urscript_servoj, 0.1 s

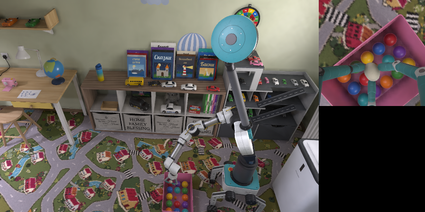R joints 88 -8 -112 47 -109 64 39, 620 119 316, 11 -14 -98, -88 -47 -3, 27, tips 0 -21 198, 17 10 198, -17 10 198. Torso joints 90. Base. Camera 522 1206 2213, 13 -74 -66, -98 -18 0
servoj([1.5282, -0.1362, -1.9565, 0.8147, -1.8949, 1.1241, 0.6735])
rq_move(215)
set_thumb([0.000, -0.021, 0.198])
set_index([0.017, 0.010, 0.198])
set_middle([-0.017, 0.010, 0.198])
set_torso([0.090])
set_base([0.000, 0.000, 0.0000])

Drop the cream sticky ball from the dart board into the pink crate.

servoj([1.5289, -0.1332, -1.9562, 0.8184, -1.8952, 1.1219, 0.6747])
rq_move(237)
set_thumb([0.000, -0.016, 0.197])
set_index([0.010, 0.006, 0.196])
set_middle([-0.010, 0.005, 0.195])
set_base([-0.003, 0.006, 0.0477])
